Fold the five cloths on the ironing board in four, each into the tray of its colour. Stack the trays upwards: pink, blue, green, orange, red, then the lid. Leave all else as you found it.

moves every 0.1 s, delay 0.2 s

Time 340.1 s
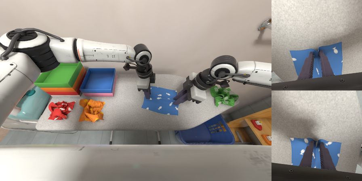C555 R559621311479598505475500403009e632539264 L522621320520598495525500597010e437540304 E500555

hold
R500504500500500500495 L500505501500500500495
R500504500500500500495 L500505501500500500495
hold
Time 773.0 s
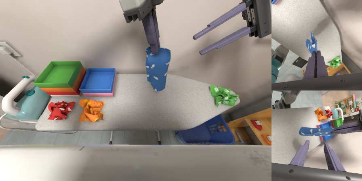C555 R557549326425566499438429534047e632520257 L522554325534594499554481582003e432504295 E500555

R507514499514488498500 L500505499504509504500
R506513499514488498500 L500505499504509504500
R506513499513488498500 L500505499503509504500
R504508499508492499500
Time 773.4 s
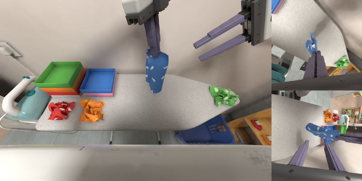C555 R560556325427568500432427503050e634522255 L522557325527596500567481572003e435505295 E500555

R501503500
L500500500500500500500
hold
hold
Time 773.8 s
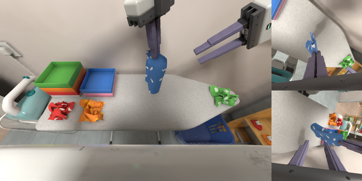C555 R561559325427569500431428493050e634523255 L522558325525597500570482569003e437505295 E500555

R503507499506495500500 L500502500501504501500
R505513499511489499500 L500504500502508503500
R505516499513487499500 L501505500502510503500
R505517499513487499500 L501505499502510503500
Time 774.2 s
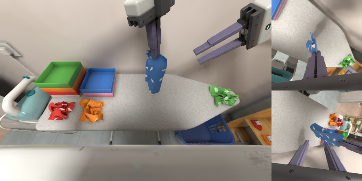C555 R562561325428569500432429485050e635525255 L522558325524597500573482566003e438505296 E500555

R505517498513487498500 L501505499502509503500
R504516498513487498500 L501505499502509503500
R504517499513487499500 L501506500502510503500
R504517499513487499500 L501505500502510503500
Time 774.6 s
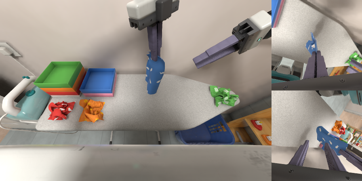C555 R564569324430571499437437455050e635528254 L522561324519598499584484552003e441506296 E500555

R503516499513487499500 L500505500502509503500
R502516500513487499500 L500505499502508503500e505499499
R502516500512488499500 L500505499501508502500e505499499
R502515500512488499500 L501504500500509501500
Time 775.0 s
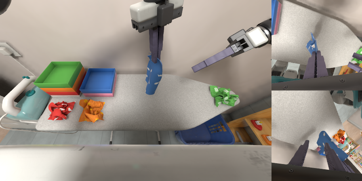C555 R565575324430572500446447434050e636530253 L522563325515599500590486541003e444507297 E500555

R501515500512488499500 L501504500499509501500
R501515500511488499500e500500500 L500505500500508501500
R501514500511488499500 L501505499500508501500
R501513500511488499500 L501504499500508501500
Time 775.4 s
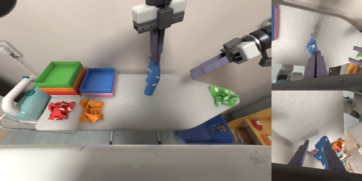C555 R566583324432573500461463415050e636532253 L523565324513599498595488528003e445508297 E500555

R501514500510489499500 L501504500500508501500
R502514500510489499500 L500504500500507500500
R501513500510489499500 L500504500500507500500
R501512500510490500500 L500504500500507501500
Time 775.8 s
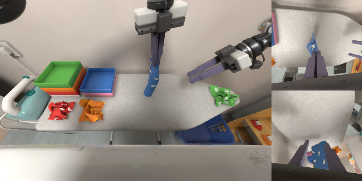C555 R566588324432574500475477406050e636533253 L523567324511599497598489518003e446509298 E500555

R500512500509490500500 L500504500500507501500
R501512500509490499500 L500504499500507501500
R500511500508491499500 L500504499500506501500
R500510500507492499500 L500503500500506501500
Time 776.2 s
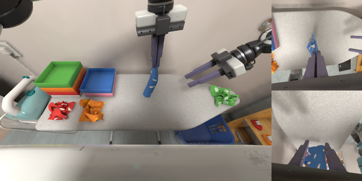C555 R567594324433574500492493401050e636535254 L523569324510599495599490506003e447511298 E500555

R500506500505495500500
R500502500
R500500500
hold
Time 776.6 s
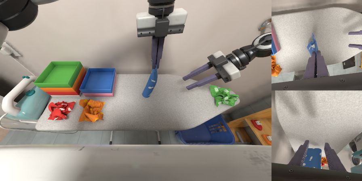C555 R567597324433574500500500400050e636536254 L523569324509599495600491501003e448511298 E500555

L500500500
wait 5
L498508500502500499500
L497516499503500497500
L494519499503500496500
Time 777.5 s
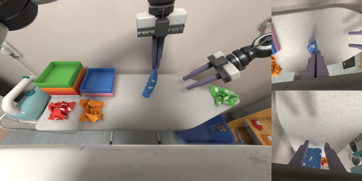C555 R567597324433574500500500400050e636536254 L523570324509599495600491501003e447511299 E500555

L492518500503500496500
L489518501501500496500
L485517500500500496500
L483518500500500496500
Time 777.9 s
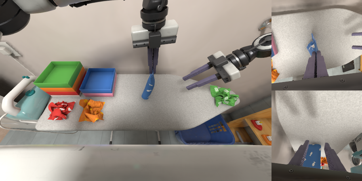C555 R567597324433574500500500400050e636536254 L520578324514599500599486500003e438515300 E500555

L483518500500500496500
L483519500500500497500
L483519500500500497500e476509497
L482520500500500497500e476510496
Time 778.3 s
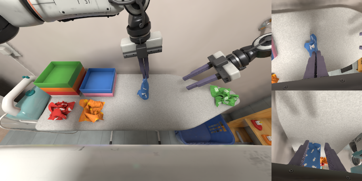C555 R567597324433574500500500400050e636536254 L512587324521598500598479501003e427521300 E500555

L482520500500500496500e477512496
L482519500500501496500
L482519500500501497500
L482519500500500498500
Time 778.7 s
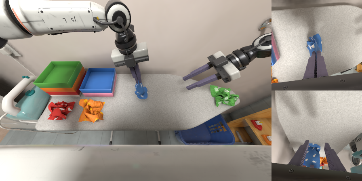C555 R567597324433574500500500400050e636536254 L504596324526596500596474500003e416526298 E500555

L482518500500500498500
L483517500500500497500
L483516500500500497500
L484515500
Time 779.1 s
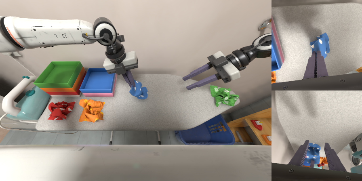C555 R567597324433574500500500400050e636536254 L497603324529596500596471500003e407531295 E500555

L484514500500500498500
L486514500500500497500
L487512500
L492507500
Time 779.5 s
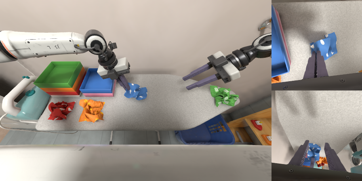C555 R567597324433574500500500400050e636536254 L489610324534594500594466500003e400536291 E500555

hold
hold
hold
hold
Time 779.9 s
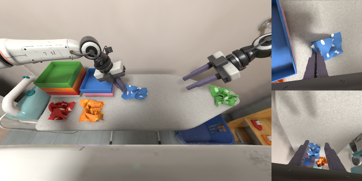C555 R567597324433574500500500400050e636536254 L487612324534594500594466500003e398537290 E500555

hold
R489501501500500497500
R477503501500500494500
R469504502500500492500
R467505502500500491500e489488522
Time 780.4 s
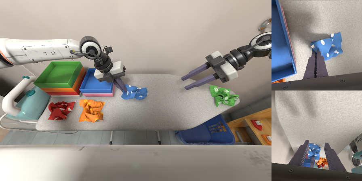C555 R560598324438578500500500400050e635535256 L487612324534594500594466500003e398537290 E500555

R466506502500500491500e486486525
R464507502500500490500e481486530
R463508501500500490500e477486532
R463509501500499490500
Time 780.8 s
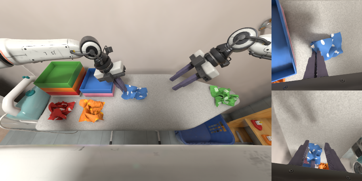C555 R545601325450587500500500400050e628529268 L487612324534594500594466500003e398537290 E500555

R465509501500500491500
R465510501501500492500
R467511501501500492500
R468511501500500492500
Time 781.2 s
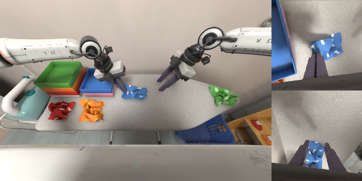C555 R529605326463593500501500400050e616523282 L487612324534594500594466500003e398537290 E500555

R471511501500500493500e464490523
R476511500500500494500
R486506500
R496502500
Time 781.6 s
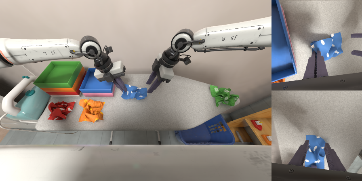C555 R518609326473596499501500400050e600520292 L487612324534594500594466500003e399537290 E500555

hold
hold
R499503499
R499507499
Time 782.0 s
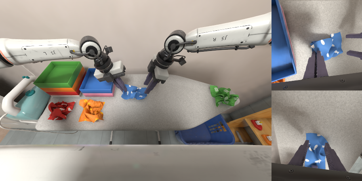C555 R517610326472596500501500400050e599520293 L487612324534594500594466500003e398537290 E500555

R499510498
R499511498
R499511497
R500510497
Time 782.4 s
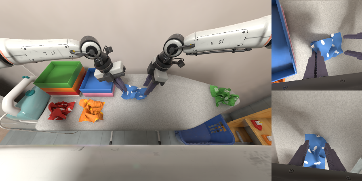C555 R517614325472596500501500400050e598522294 L487612324534594500594466500003e398537290 E500555

R500510497
R500510497
R501509497
R501508497
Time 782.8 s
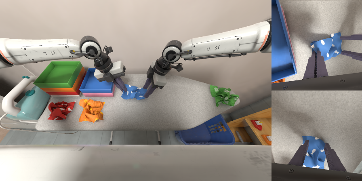C555 R517618324472596500501500400050e598524294 L487612324534594500594466500003e398537290 E500555

hold
hold
R500500500
hold
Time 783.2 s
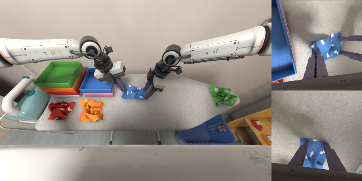C555 R517620323472596500501500400050e598524295 L487612324534594500594466500003e398537290 E500555

hold
R500501500
R499502500
hold
R500501500
R500501500
R500502500
hold
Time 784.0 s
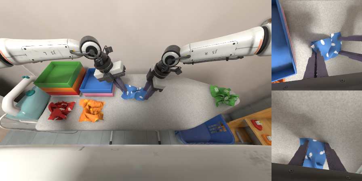C555 R517621323472596500501500400050e598525295 L487612324534594500594466500003e398537290 E500555

hold
R502501500
R505501500
R508502500
R510503499
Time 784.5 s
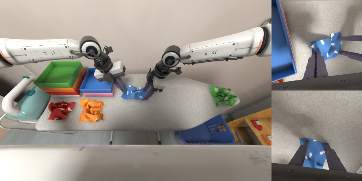C555 R518621323472596500501500400050e599525294 L487612324534594500594466500003e398537290 E500555

R510504499
R510504499
R511505499
R512505499
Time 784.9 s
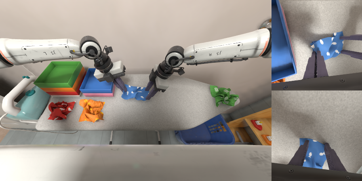C555 R521621323472596500501501400050e602525293 L487612324534594500594466500003e398537290 E500555

R510505499
R506505499499501498500
hold
hold
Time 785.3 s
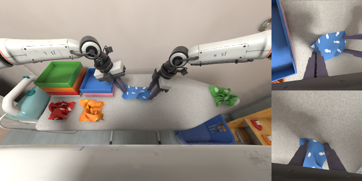C555 R524621323471596501501501400050e604525292 L487612324534594500594466500003e398537290 E500555

R504505499
R501498500499500500492
R502492499498500499500
R502487498499501499490
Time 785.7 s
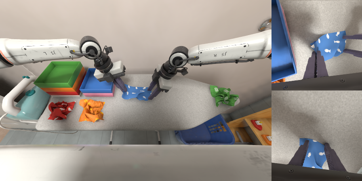C555 R524621323472596501501501400050e604525292 L487612324534594500594466500003e398537290 E500555

R501485498499501499500
R500486497
R498491496499500500483
R495495493499500500469
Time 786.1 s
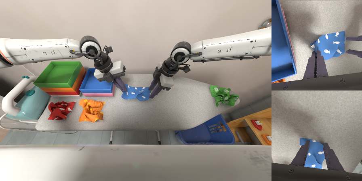C555 R524615323473596500500500400040e605522290 L487612324534594500594466500003e398537290 E500555

R490496490
R487498489
R488503490
R492508492500500500492
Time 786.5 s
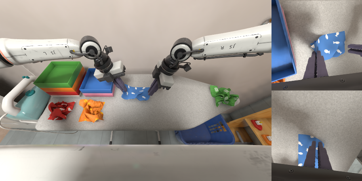C555 R521613318473596499500499400008e603521291 L487612324534594500594466500003e398537290 E500555

R496512494
R498514496
R500513496
R500510497
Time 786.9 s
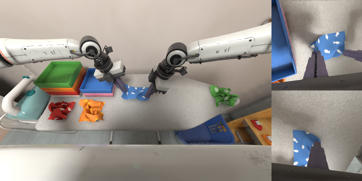C555 R518618316473596499500499400000e601522293 L487612324534594500594466500003e398537290 E500555

R500505499
hold
hold
hold
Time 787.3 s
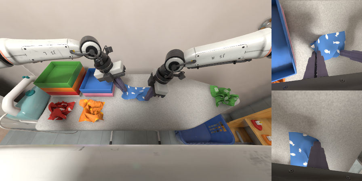C555 R518620315473596499500499400000e601524293 L487612324534594500594466500003e398537290 E500555

R500501500
hold
hold
R499501500
R499502500
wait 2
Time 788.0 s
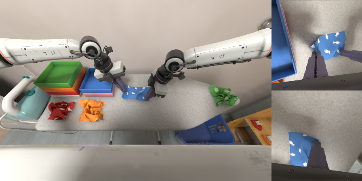C555 R518621315473596499500499400000e600524293 L487612324534594500594466500003e398537290 E500555

R500501500
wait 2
R502501500
R505501500
R507502500
R508503500
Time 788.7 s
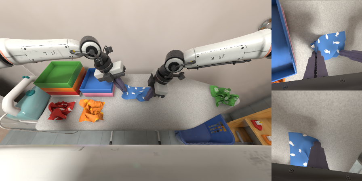C555 R519621315473596499500499400000e601524293 L487612324534594500594466500003e398537290 E500555

R509503499
R510504499
R510504499
R510505500
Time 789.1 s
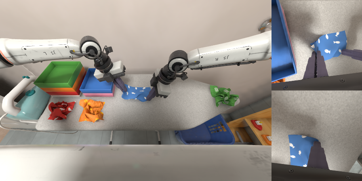C555 R522621315472596499500499400000e604524291 L487612324534594500594466500003e398537290 E500555

R509505500
hold
hold
hold
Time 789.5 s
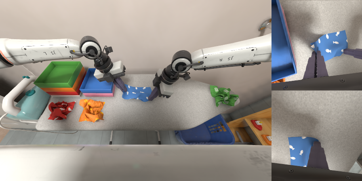C555 R524621315472596499500499400000e606525290 L487612324534594500594466500003e398537290 E500555

R502493501500500499511
R504485503500499498520
R502481504501499499500
R501483503
R500489502
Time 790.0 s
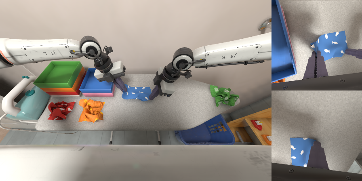C555 R525616316474596499501500400015e607522289 L487612324534594500594466500003e398537290 E500555

hold
hold
hold
hold
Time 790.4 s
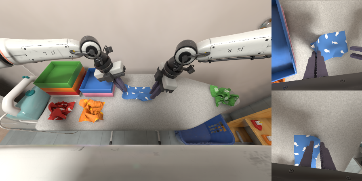C555 R525613316474596500501500400020e607521288 L487612324534594500594466500003e398537290 E500555

hold
R496498504500500503506
R491497507500500505512
R488497508500500507500
R486497508500500507520
R486498509500500508500
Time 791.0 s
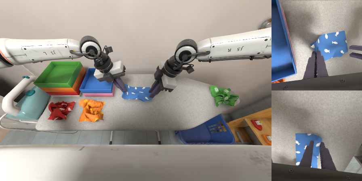C555 R522612319467595499501500400024e608523289 L487612324534594500594466500003e398537290 E500555

R485499508500500508504
R486500507501500506500
R485502505501500504500
R486506505
